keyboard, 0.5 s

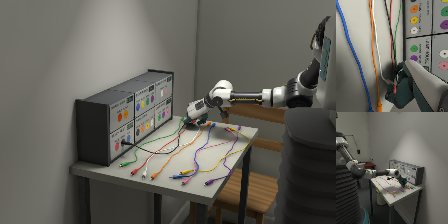R 134 613 1767, -1 80 60, -98 12 -18, 8, tips 18 31 106, 19 63 108, 6 44 66, -10 41 59, -21 41 53. Base. Camera 621, 1 30 95, 100 -2 0

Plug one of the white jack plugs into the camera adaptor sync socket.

> a1 r31 w1 i5 q8 j6 middle 0 0 7 ring 0 0 4 little -1 0 4
